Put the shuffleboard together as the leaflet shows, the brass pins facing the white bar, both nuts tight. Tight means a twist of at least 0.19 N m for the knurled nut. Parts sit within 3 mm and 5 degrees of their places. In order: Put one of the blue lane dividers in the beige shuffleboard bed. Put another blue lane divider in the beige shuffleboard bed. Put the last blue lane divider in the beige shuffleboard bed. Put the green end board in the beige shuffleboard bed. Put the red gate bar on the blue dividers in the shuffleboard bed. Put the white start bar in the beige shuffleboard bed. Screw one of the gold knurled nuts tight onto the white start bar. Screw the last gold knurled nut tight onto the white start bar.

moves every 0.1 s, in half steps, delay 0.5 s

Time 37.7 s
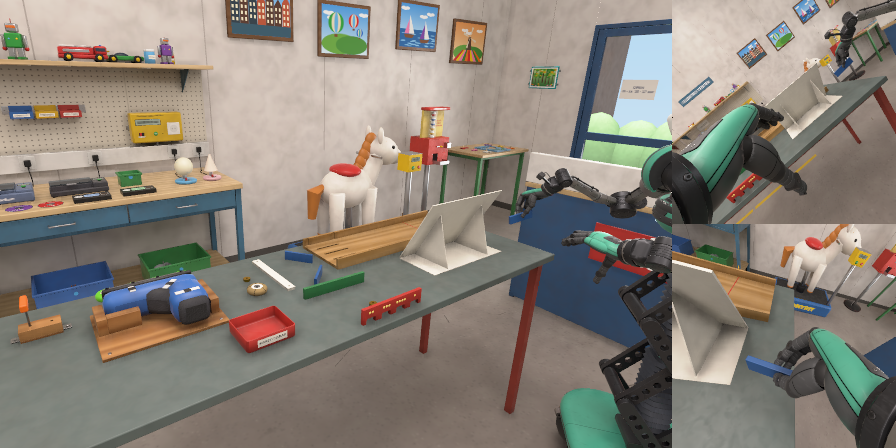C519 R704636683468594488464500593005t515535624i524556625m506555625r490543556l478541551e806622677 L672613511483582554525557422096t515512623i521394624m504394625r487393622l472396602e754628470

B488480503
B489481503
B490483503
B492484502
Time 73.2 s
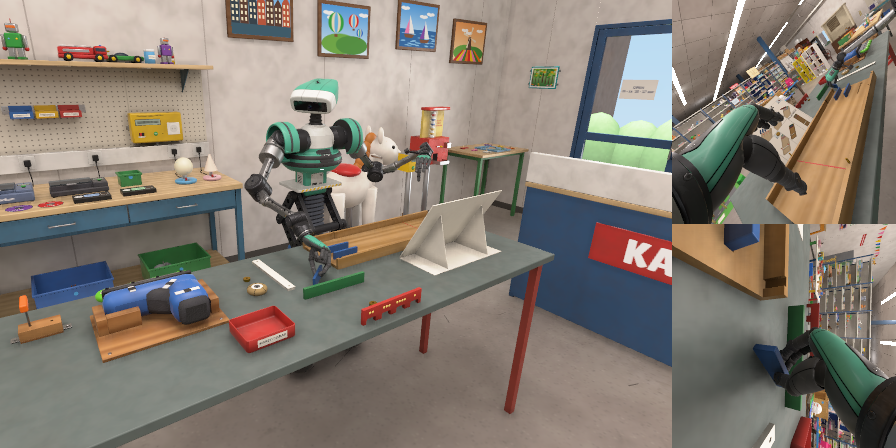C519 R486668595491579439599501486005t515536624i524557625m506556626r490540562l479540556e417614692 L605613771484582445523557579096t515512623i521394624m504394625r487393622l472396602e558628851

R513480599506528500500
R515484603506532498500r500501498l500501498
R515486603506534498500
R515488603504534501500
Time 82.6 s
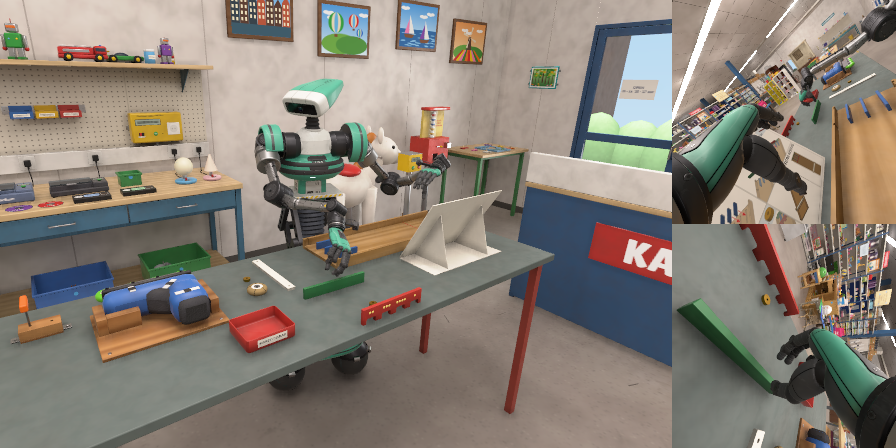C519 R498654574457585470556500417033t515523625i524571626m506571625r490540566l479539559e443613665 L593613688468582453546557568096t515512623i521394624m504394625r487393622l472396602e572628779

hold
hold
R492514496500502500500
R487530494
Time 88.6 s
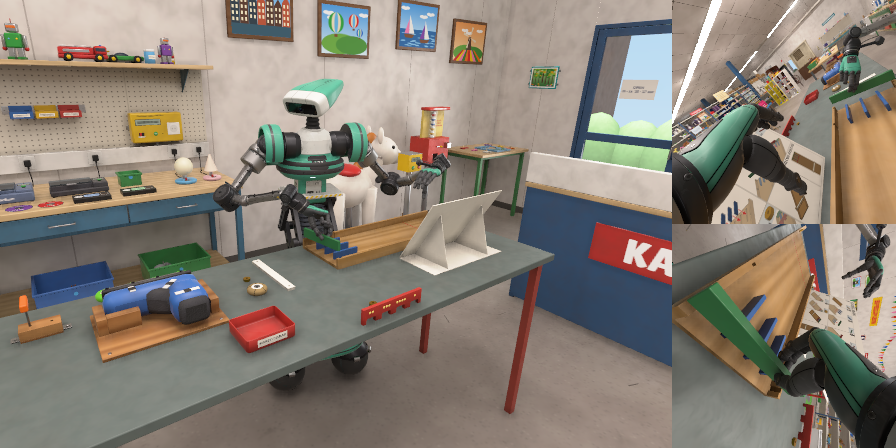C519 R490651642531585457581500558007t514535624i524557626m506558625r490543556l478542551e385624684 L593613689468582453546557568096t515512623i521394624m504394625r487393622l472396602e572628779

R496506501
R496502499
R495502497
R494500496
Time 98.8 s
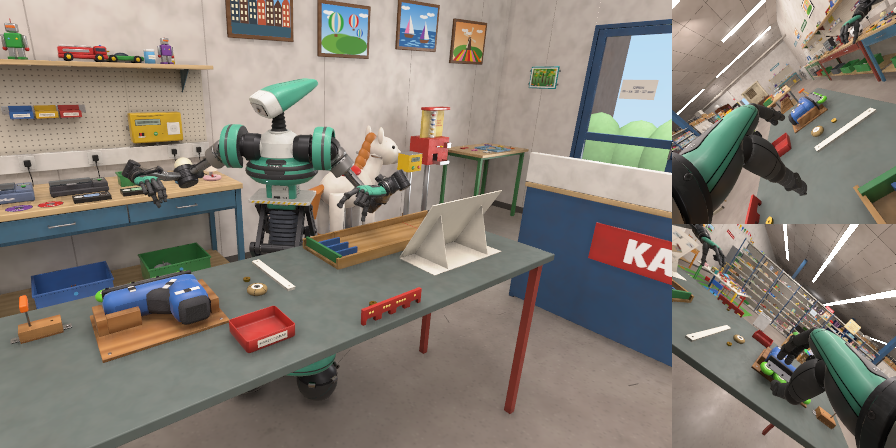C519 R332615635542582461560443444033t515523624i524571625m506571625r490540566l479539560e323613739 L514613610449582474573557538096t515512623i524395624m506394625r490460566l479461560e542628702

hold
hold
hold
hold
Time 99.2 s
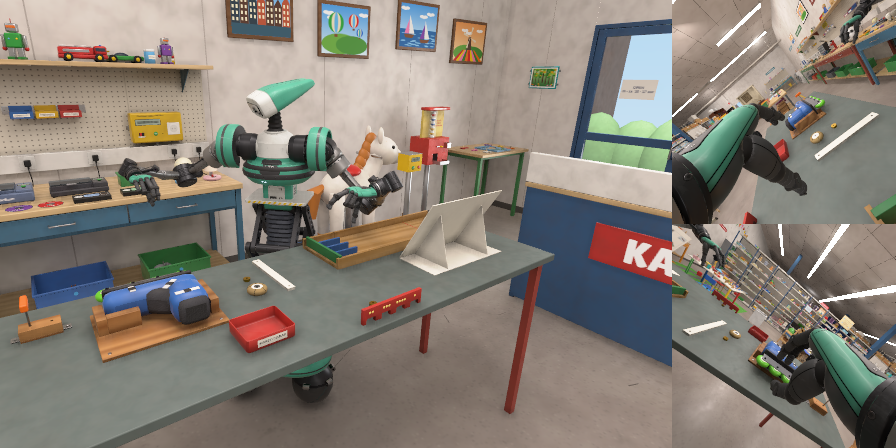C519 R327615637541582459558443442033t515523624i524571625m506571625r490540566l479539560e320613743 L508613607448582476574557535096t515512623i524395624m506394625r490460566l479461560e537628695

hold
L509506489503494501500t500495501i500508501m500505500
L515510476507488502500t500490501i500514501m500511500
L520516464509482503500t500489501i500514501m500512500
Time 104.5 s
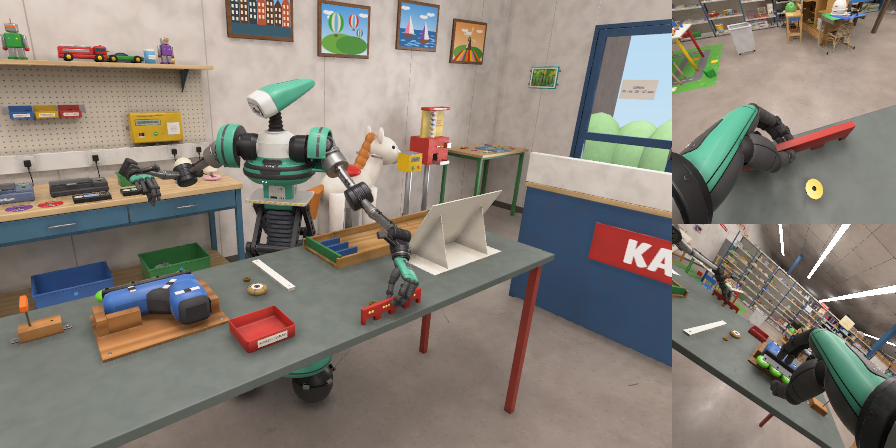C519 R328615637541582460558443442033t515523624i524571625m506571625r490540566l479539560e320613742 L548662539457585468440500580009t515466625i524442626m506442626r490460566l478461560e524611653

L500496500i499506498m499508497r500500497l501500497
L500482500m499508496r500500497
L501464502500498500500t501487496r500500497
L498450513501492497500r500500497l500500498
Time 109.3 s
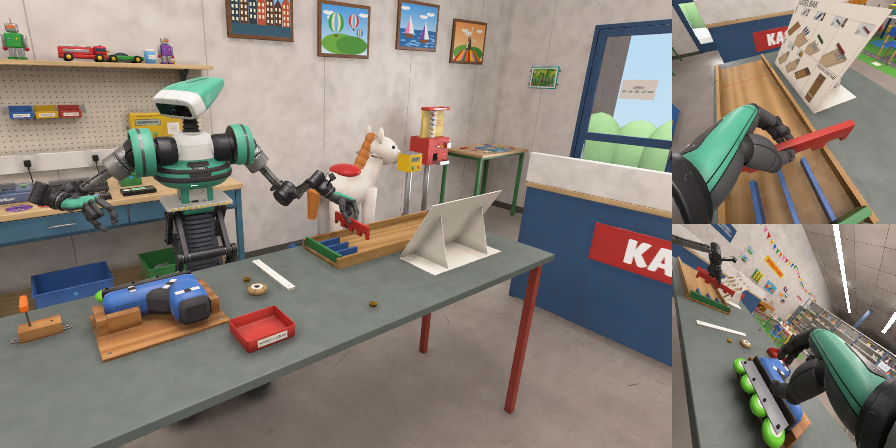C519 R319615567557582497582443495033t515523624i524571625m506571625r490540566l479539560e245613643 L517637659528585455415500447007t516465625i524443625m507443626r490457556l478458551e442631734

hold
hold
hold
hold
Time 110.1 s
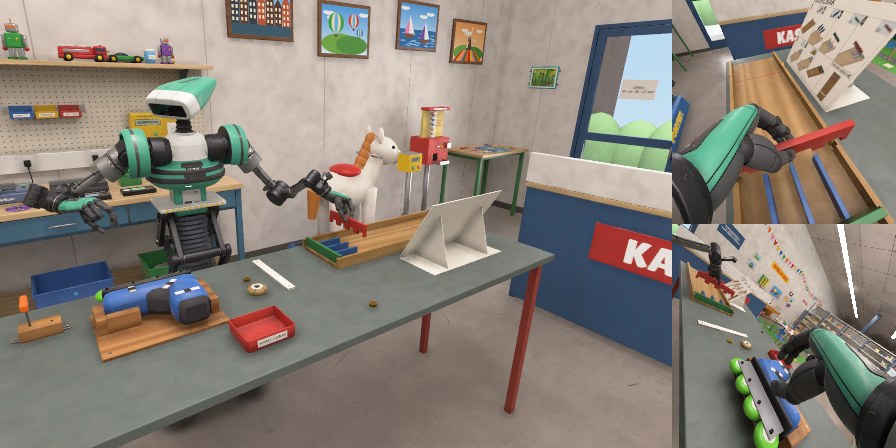C519 R321615563557582499582443499033t515523624i524571625m506571625r490540566l479539560e242613633 L514637664530585456418500443007t516465625i524443625m507443626r490457556l478458551e433631735

L511538503
L512540504500498500500
L510534505
L508524504
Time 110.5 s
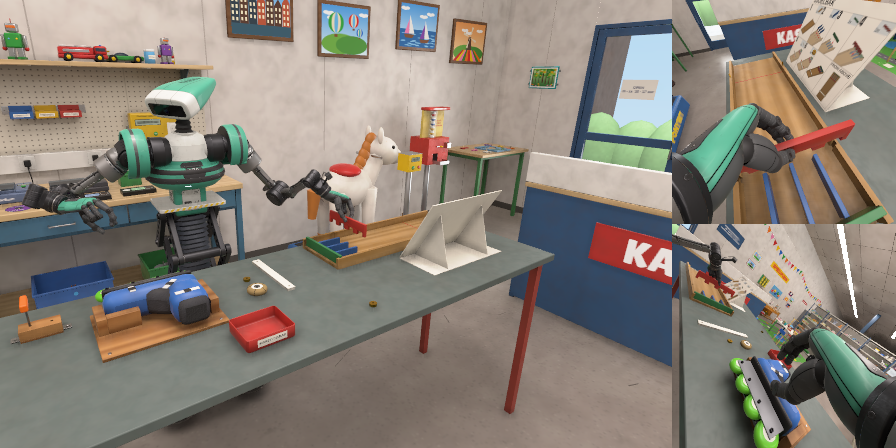C519 R320615562557582499582443499033t515523624i524571625m506571625r490540566l479539560e242613633 L514637664530585456418500443007t516465625i524443625m507443626r490457556l478458551e433631735

L503514501
L500504500
hold
hold
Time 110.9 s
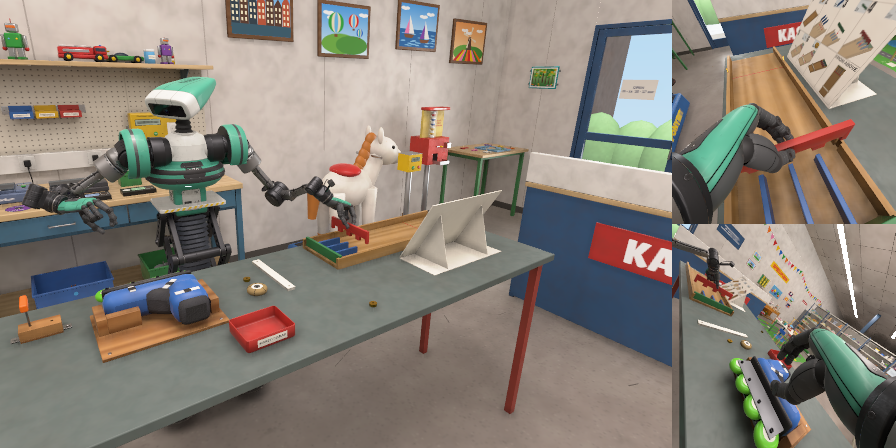C519 R320615562557582499582443499033t515523624i524571625m506571625r490540566l479539560e242613633 L517646665531585457418500442007t516465625i524443625m507443626r490457556l478458551e431632735

hold
L499500496505500490500
L496502493508500480500t500488496m499509495
L494504494507500483500
L497506497503500491500
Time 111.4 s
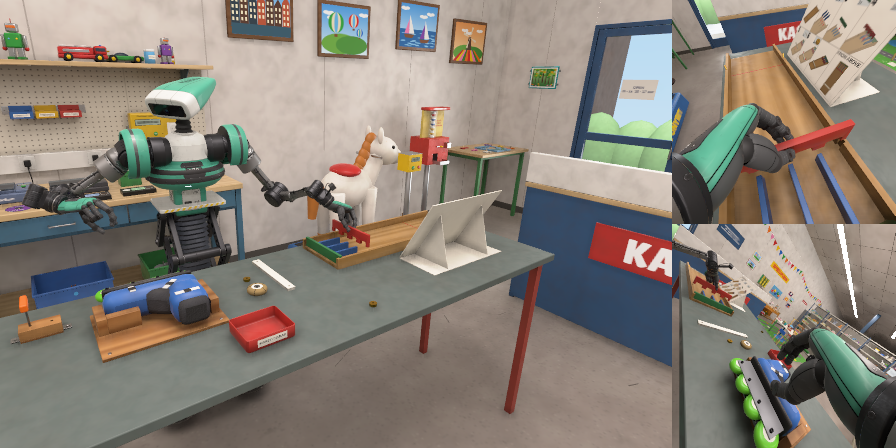C519 R320615562557582499582443499033t515523624i524571625m506571625r490540566l479539560e242613633 L518648665531585457419500442007t516465625i524443625m507443626r490457556l478458551e431633735

L497508499
L497508499
L497504499
L495500497
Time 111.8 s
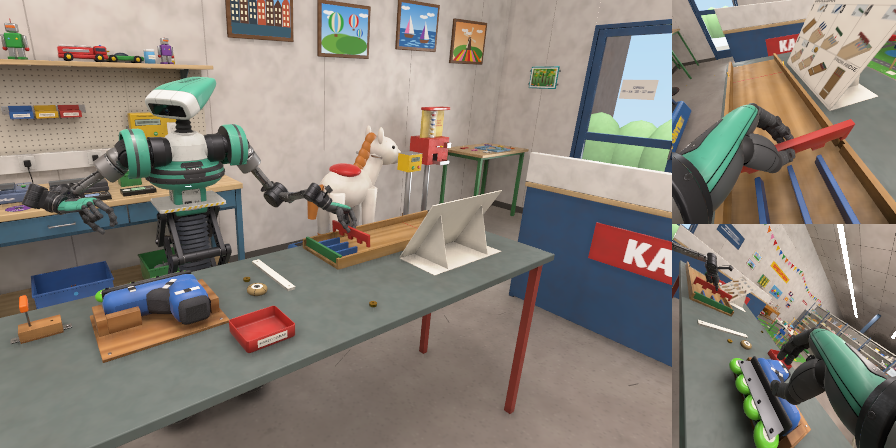C519 R320615562557582499582443499033t515523624i524571625m506571625r490540566l479539560e242613633 L518649664537584460419508442007t516465625i524443625m507443625r490457556l478458551e430633736

L494500496
L495500497
L500502506501500502500e504496507
L504502511499500504500e504494511
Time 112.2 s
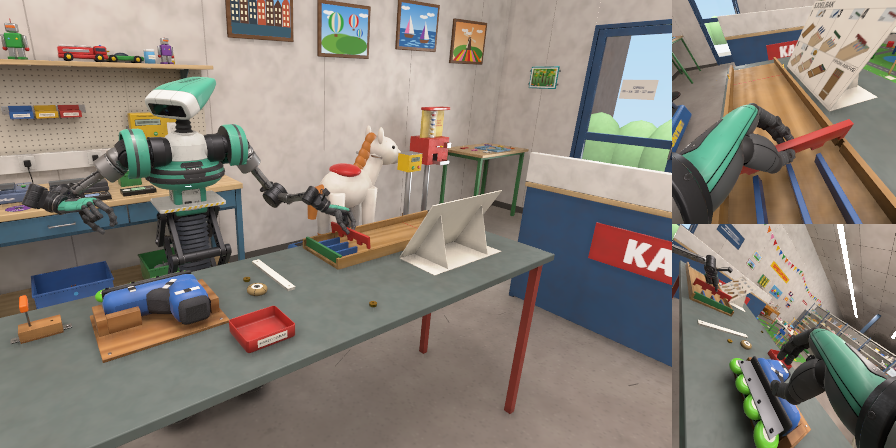C519 R320615562557582499582443499033t515523624i524571625m506571625r490540566l479539560e242613633 L517650664540583461419512442007t516466625i524443625m507444625r490457556l478458551e429634736

L503502510
L501504504503500503500
L499504498
L497506497
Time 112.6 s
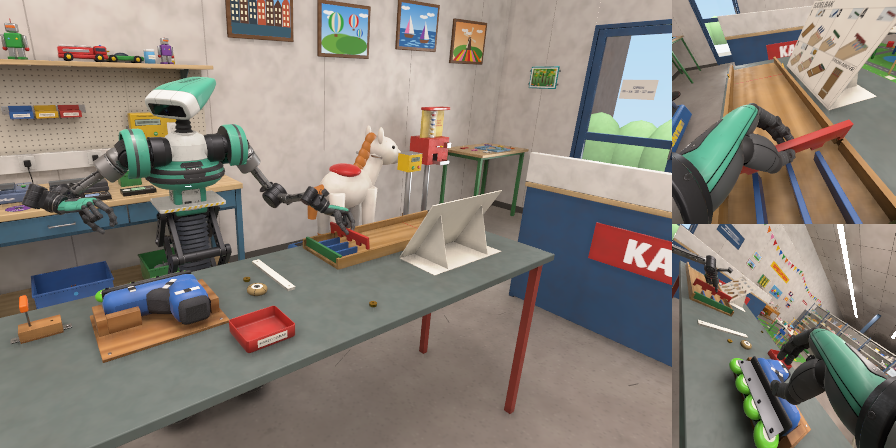C519 R320615562557582499582443499033t515523624i524571625m506571625r490540566l479539560e242613633 L516651663540583461419512442007t516466625i524443625m507444625r490457556l478458551e428634736

L497506497501500502500
L497506497501500504500
L504508499499500509500
L509510501496500514500
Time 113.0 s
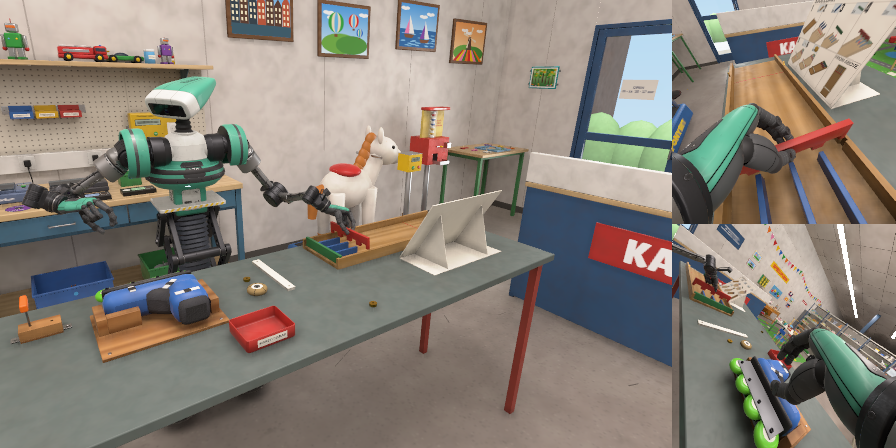C519 R320615562557582499582443499033t515523624i524571625m506571625r490540566l479539560e242613633 L517651665538584461419510442007t516466625i524443625m507444625r490457556l478458551e429633737

L507510502495500510500
hold
L502510499501500502500
hold
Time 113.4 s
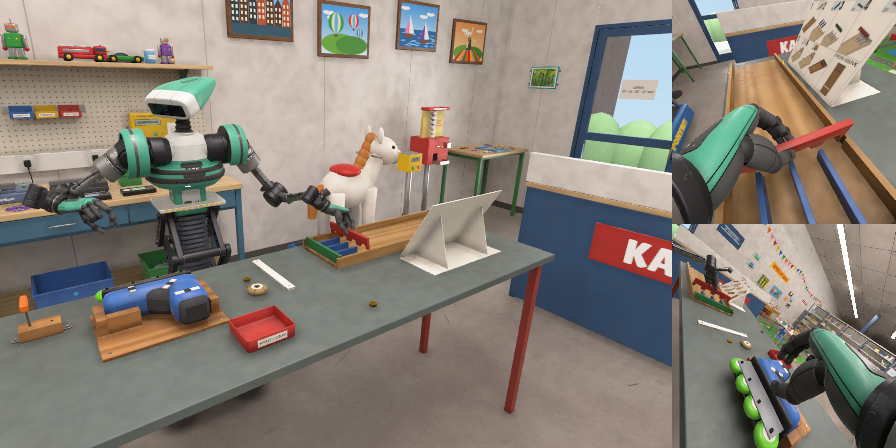C519 R320615562557582499582443499033t515523624i524571625m506571625r490540566l479539560e242613633 L516651664537585462419509442007t516466625i524444625m507444624r490457556l478458551e429633736

L501508497
L499502498
L500496500
L500492500
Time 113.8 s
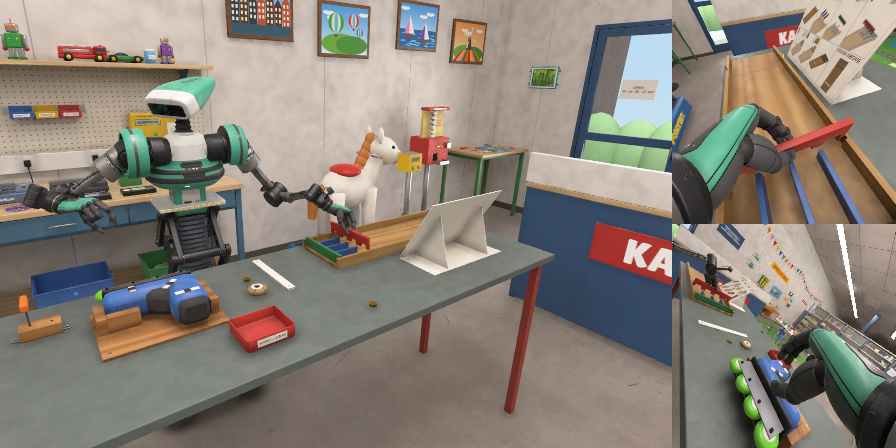C519 R320615563557582499582443499033t515523624i524571625m506571625r490540566l479539560e242613633 L517651665533585459418504442007t516466625i524444625m507445624r490457556l478458551e430633735

L500488500497500499500
L500488500
hold
L500498500
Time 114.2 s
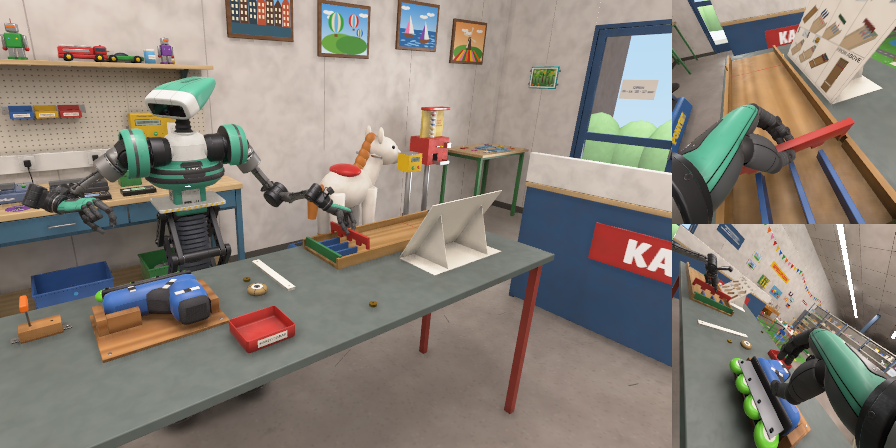C519 R320615562557582499582443499033t515523624i524571625m506571625r490540566l479539560e242613633 L517651664532586460418503442007t516466625i524444625m507445624r490457556l478458551e430633735

hold
Lt500486496i499504499m499507497
L502498499501504496500
L503496497502508493500
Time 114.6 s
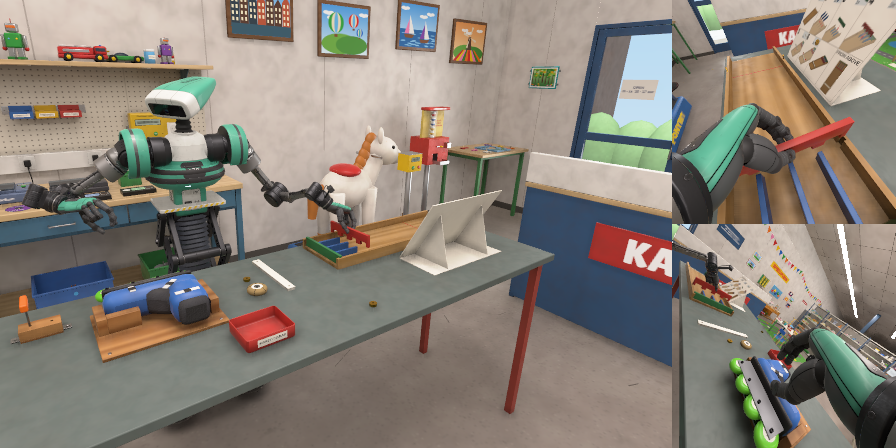C519 R320615562557582499582443499033t515523624i524571625m506571625r490540566l479539560e242613633 L517649664532585459418503442007t516466625i524444625m507445624r490457556l478458551e430633735

L503500497502506493500
L499504498503502495500
L498508501501500497500
L497506499
L497504497
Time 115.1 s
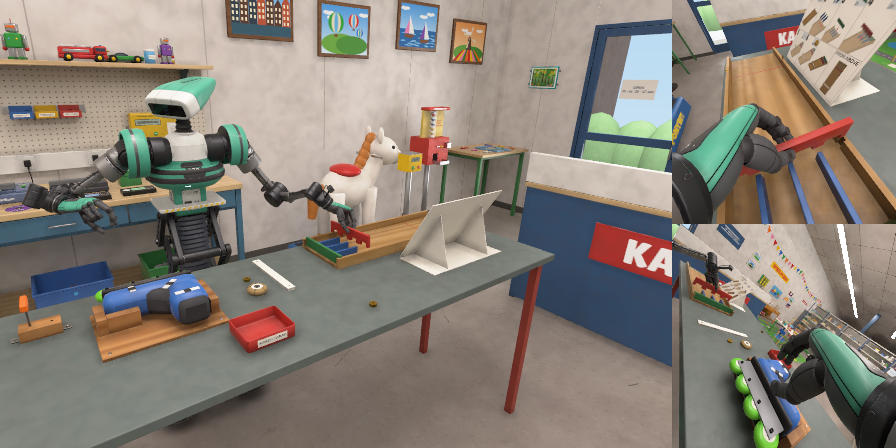C519 R320615562557582499582443499033t515523624i524571625m506571625r490540566l479539560e242613633 L517649664533585459418504443007t516466625i524443625m507444624r490457556l478458551e430633736

L495502497
L495500497
L496500499
L499500504
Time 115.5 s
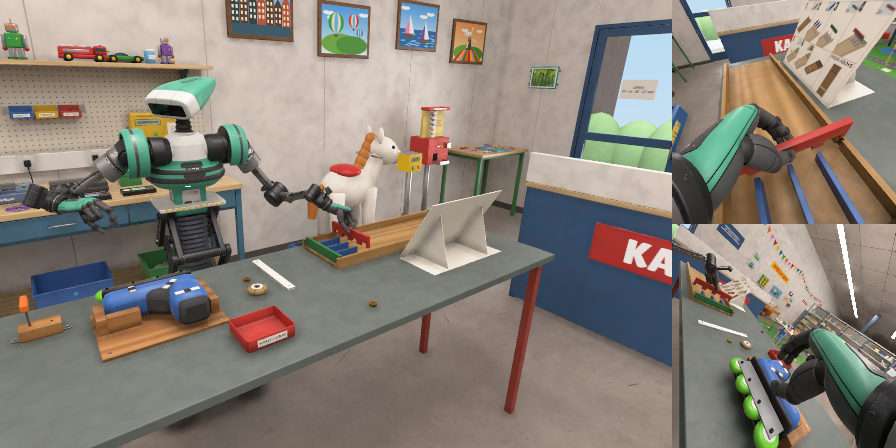C519 R320615562557582499582443499033t515523624i524571625m506571625r490540566l479539560e242613633 L518650664535585459417508445007t516466625i524443626m507444624r490457556l478458551e430633737

L504502511499500503500
L503504510499500504500
L501504504503500503500
L498504501503500503500
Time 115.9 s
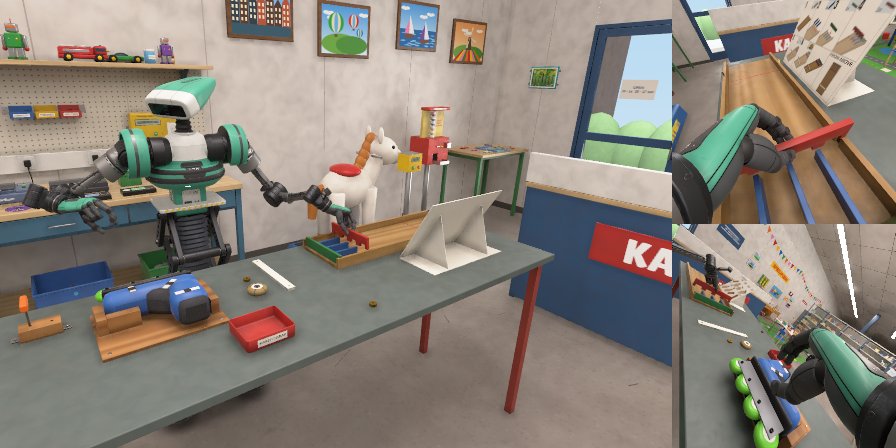C519 R320615562557582499582443499033t515523624i524571625m506571625r490540566l479539560e242613633 L517651663535584459417508445007t516466625i524443625m507444625r490457556l478458551e429633736

L496502499
L496502499503500501500
L496502499
L501504502499498509500e508496499
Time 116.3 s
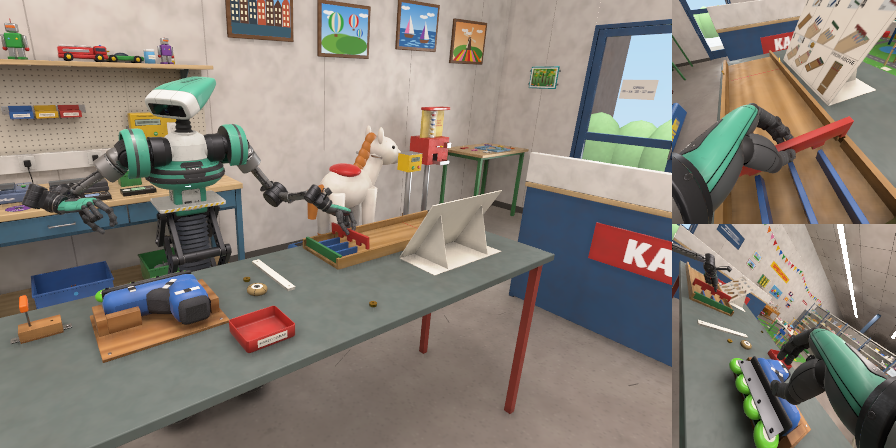C519 R320615562557582499582443499033t515523624i524571625m506571625r490540566l479539560e242613633 L517652664534585459416507446007t516466625i524443626m507444625r490457556l478458551e429633737

L506506504494498515500
L506504504495500510500
hold
hold
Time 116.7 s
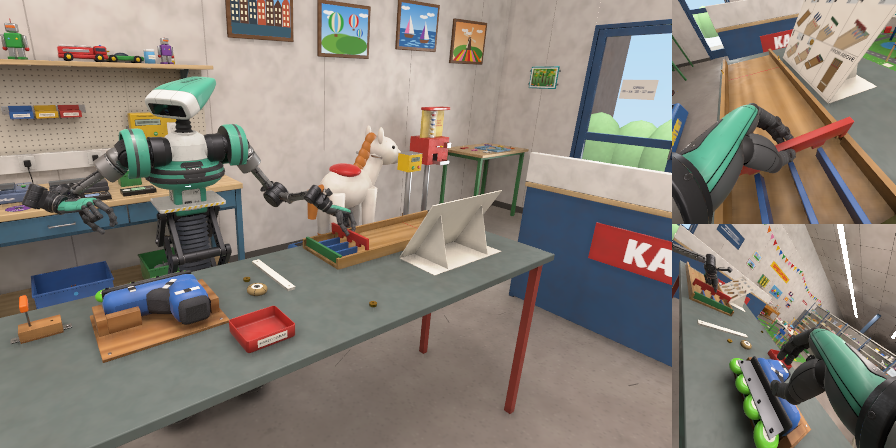C519 R320615562557582499582443499033t515523624i524571625m506571625r490540566l479539560e242613633 L517652664532586460416507446007t516466625i524443626m507444625r490457556l478458551e429633736

hold
Lt500483494i499507497m499509496
L500502500499500498500t501473489i498511495m498513493
L500504500499500496500t502469486i497513494m498515492
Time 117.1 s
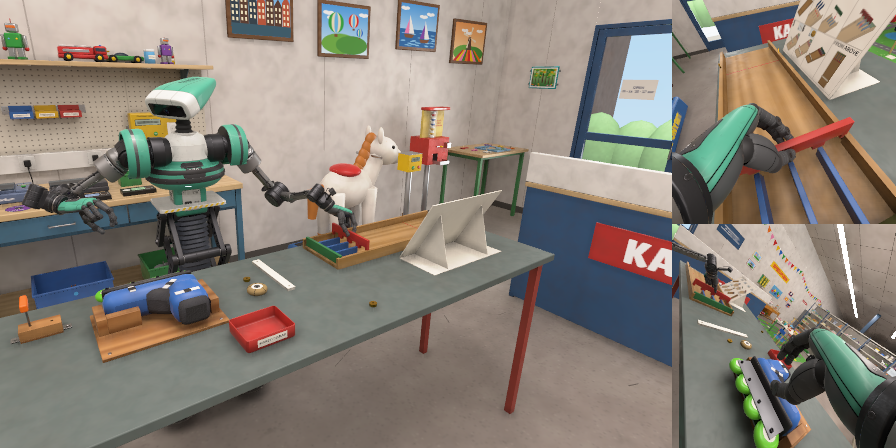C519 R321615562557582499582443499033t515523624i524571625m506571625r490540566l479539560e242613633 L518653664528587459416500445007t516466625i524443626m507444625r490457556l478458551e431632736

L500508500t502469486
L500508500
L500510500i498514494
L498510501
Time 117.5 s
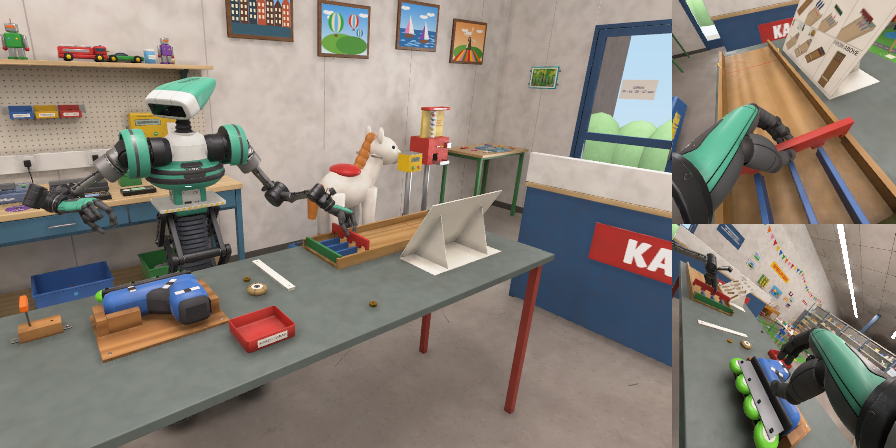C519 R320615562557582499582443499033t515523624i524571625m506571625r490540566l479539560e242613633 L518653664527587458416500445007t516466625i524443625m507444625r490457556l478458551e431632736

L499510503
L498508501
L500510500
L500510500
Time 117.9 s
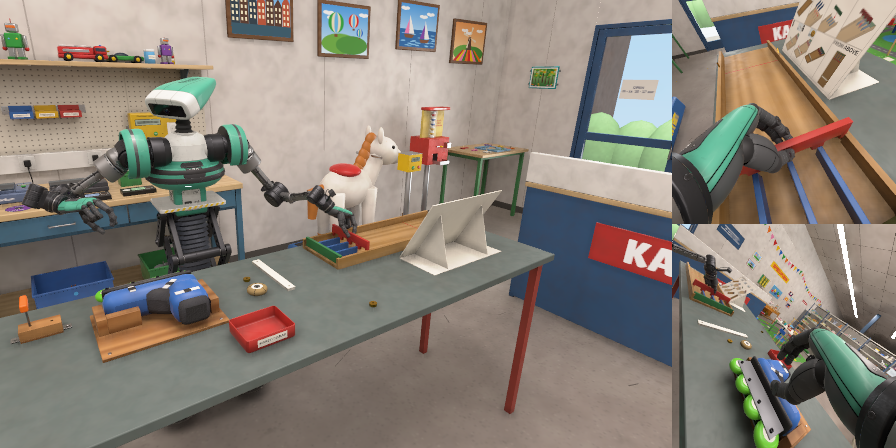C519 R320615562557582499582443499033t515523624i524571625m506571625r490540566l479539560e242613633 L518654664529586458416501446006t515465624i523443625m505444625r490457556l478458551e430633736

L499510503
L499508503
hold
L500504500
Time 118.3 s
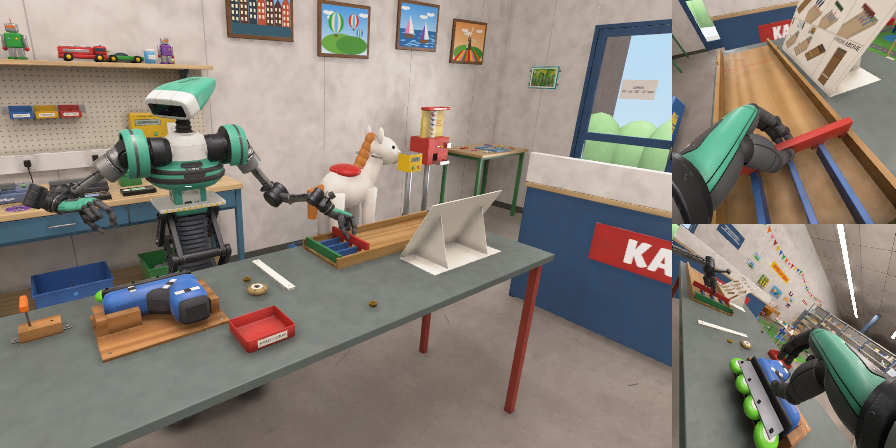C519 R320615562557582499582443499033t515523624i524571625m506571625r490540566l479539560e242613633 L518657664529586458416501446006t515465624i523443625m505444624r490457556l478458551e429633736

hold
hold
Lt500484495i499507498m500508497
L500502500t501500500i500501500m500501500
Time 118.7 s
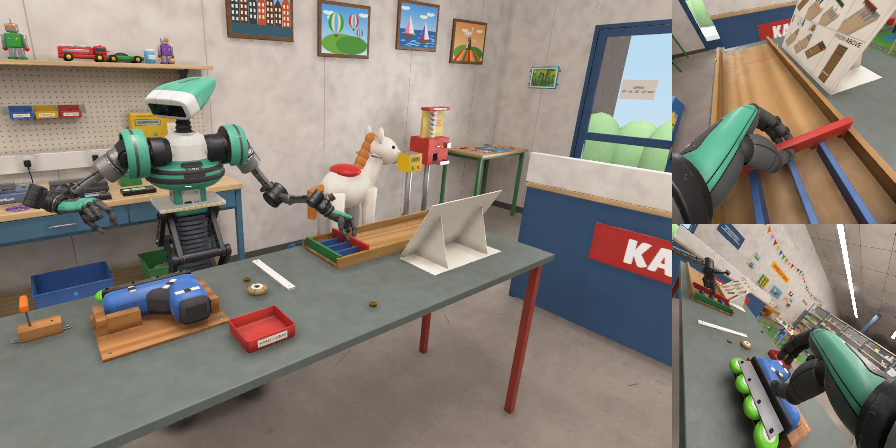C519 R320615562557582499582443499033t515523624i524571625m506571625r490540566l479539560e242613633 L518659664529586458416501446006t515465624i523443625m505444625r490457556l478458551e429634736

Lt500501500i500499500m500499500
Lt500502500i500499500m500499500
Lt499502499i500498499m500498499
Lt499503500i500497500m500498500
Lt499509500i500491500m500491500r500500503l501502502
Lt498514500i500489500m501488500r500501504l500501503
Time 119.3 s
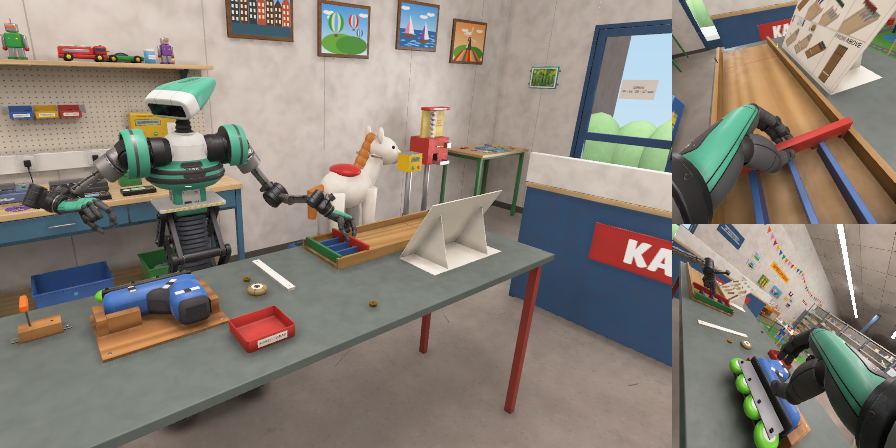C519 R320615562557582499582443499033t515523624i524571625m506571625r490540566l479539560e242613633 L518659664529586458416501445007t516465625i524442626m505444625r490457556l478458551e429634736

Lt498515500r500502507l501502505
Lt498512500
L500498500t498508500m501498500r500500504
L500484500t498512499i500494500m501493500r500500502l500500502
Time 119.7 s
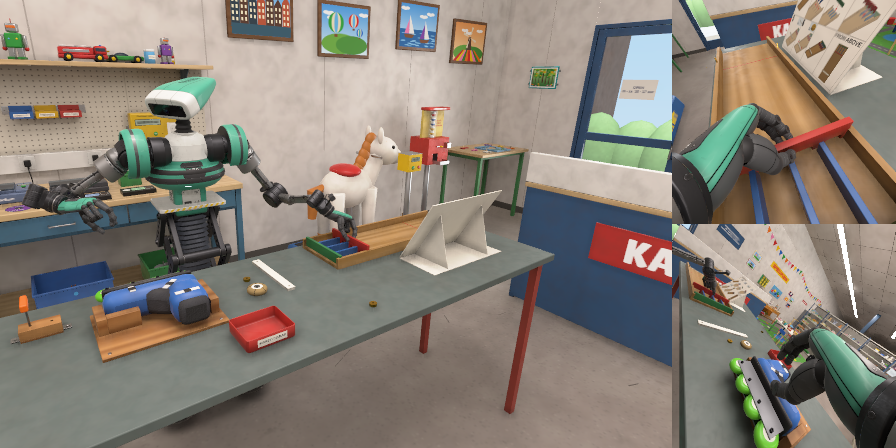C519 R320615562557582499582443499033t515523624i524571625m506571625r490540566l479539560e242613633 L518659664529586458416501445011t516467624i524440625m505441625r490457556l478458551e429634736

L499466498t498513499i500492500m501491500r500500502
L494452494501504497500t500504500l500500502
L485448486505508496500t501497501r500500502
L474458479510518492500e512488511
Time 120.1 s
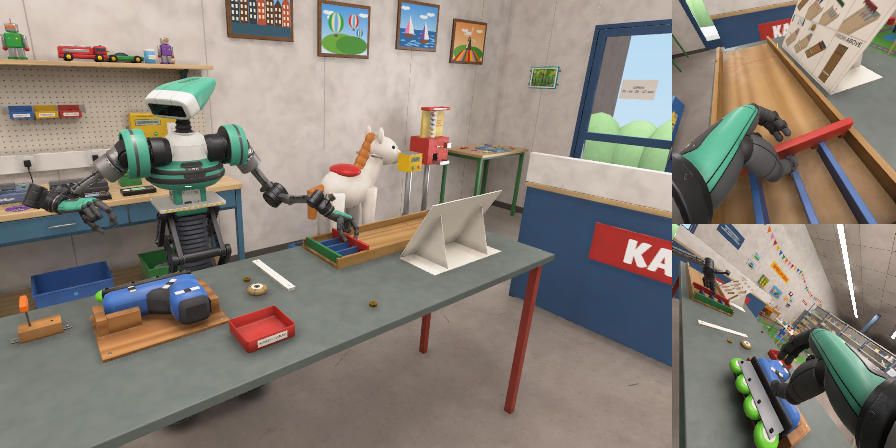C519 R320615562557582499582443499033t515523624i524571625m506571625r490540566l479539560e242613633 L518659664529586458416501445035t516479624i524429625m505430625r490459562l478460556e429634736

L467474471514528491500l501500501e511488520
L465488469516532491500t500498500
L465494469513532489500
L465496469513534489500
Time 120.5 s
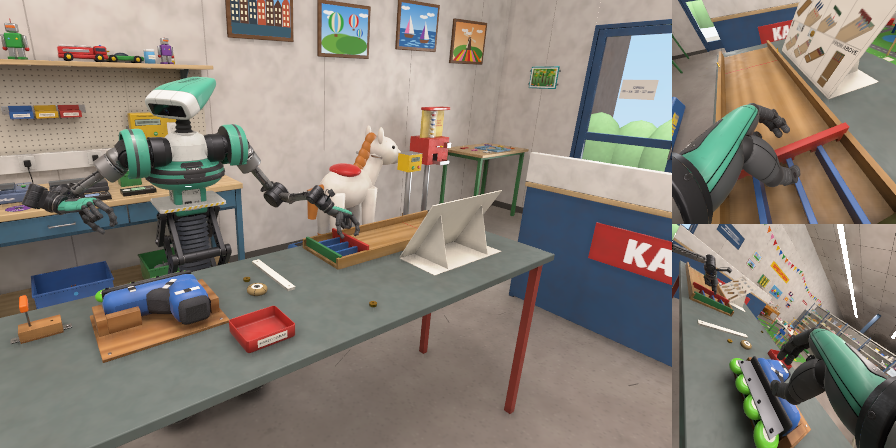C519 R320615562557582499582443499033t515523624i524571625m506571625r490540566l479539560e242613633 L517653664529586458416502446055t514492623i524422625m507421625r490459565l478460558e430633736

L467498469514534491500
L468500473514532491500
L468502473514534491500
L470500474514534491500
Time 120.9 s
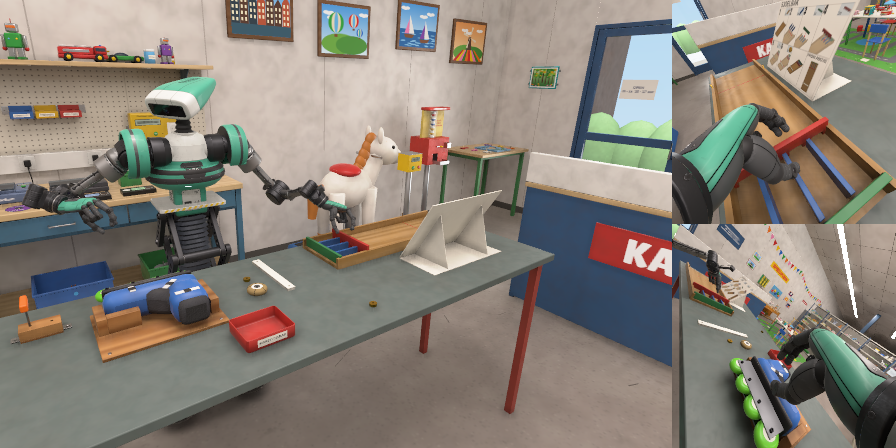C519 R320615562557582499582443499033t515523624i524571625m506571625r490540566l479539560e242613633 L510647658527588461408512463050t515486624i524421625m507420625r490459566l479461559e432631739

L470500474512534492500e514480518
L470500474512534492500e516478518
L470500474512534492500
L473500475512534492500
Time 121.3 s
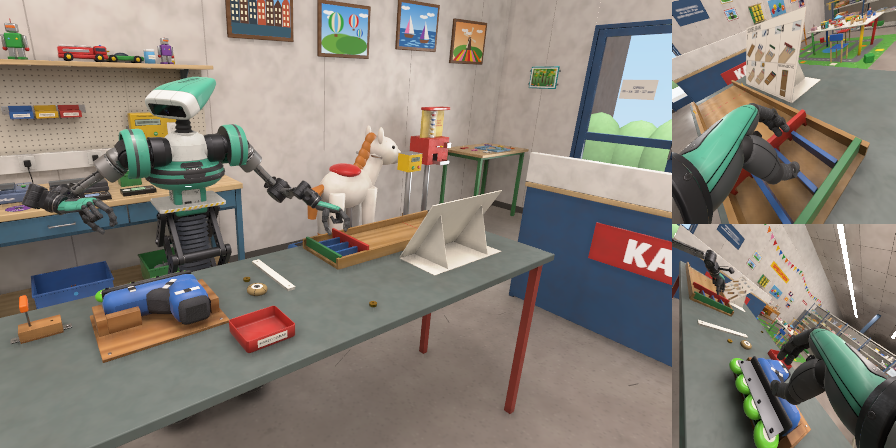C519 R320615562557582499582443499033t515523624i524571625m506571625r490540566l479539560e242613633 L503646652525590465403522488050t515486624i524421625m507420625r490459566l479461559e433629742

L473500475513534494500
L473500475511536494500
L474500477511536494500
L474500477511534494500
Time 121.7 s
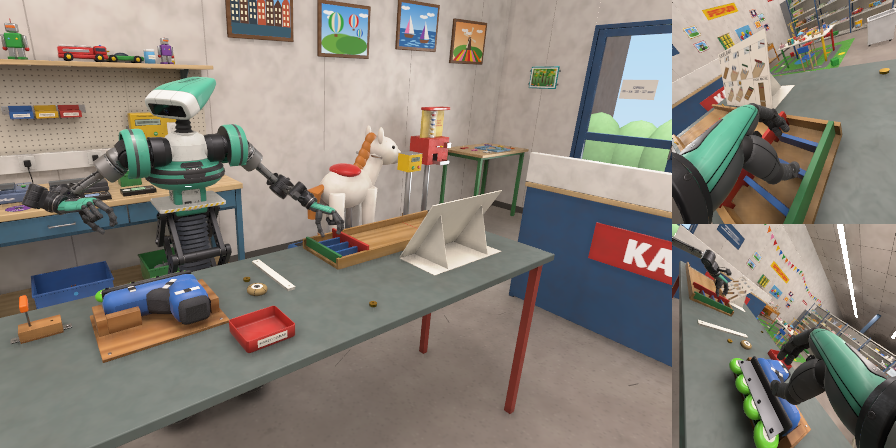C519 R320615562557582499582443499033t515523624i524571625m506571625r490540566l479539560e242613633 L496647646522592468405528516050t515486624i524421625m507420625r490459566l479461559e436625746

L474500477511534494500
L473502475511536494500
L473500475511536496500
L474500477511536496500
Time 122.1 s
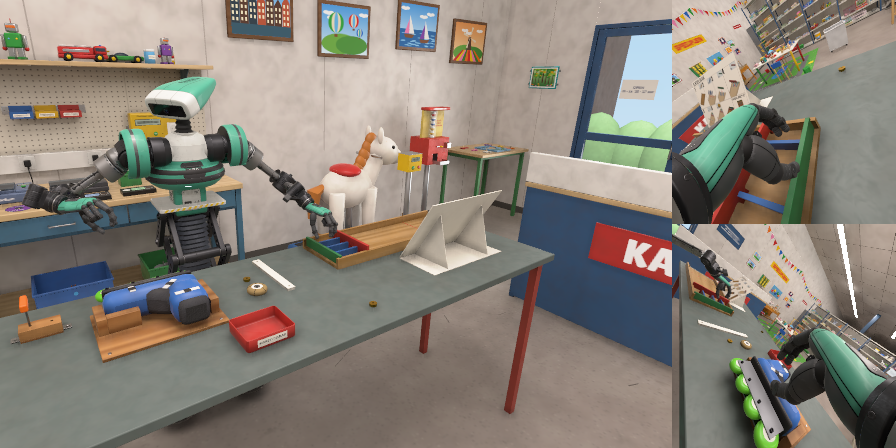C519 R320615562557582499582443499033t515523624i524571625m506571625r490540566l479539560e242613633 L490647640519594472415530542050t515486624i524421625m507420625r490459566l479461559e439621747

L474500477510536497500
L474500477510536497500
L474500477510536497500
L474500477510536497500
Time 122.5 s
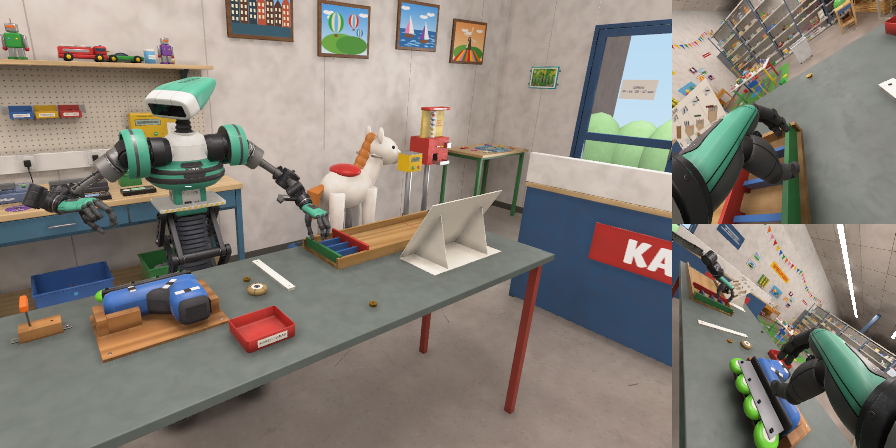C519 R320615562557582499582443499033t515523624i524571625m506571625r490540566l479539560e242613633 L484647635517595476431529566050t515486624i524421625m507420625r490459566l479461559e443617747

L473500475508536498500
L473500475508536498500
L473500475510536499500
L473500475510536499500
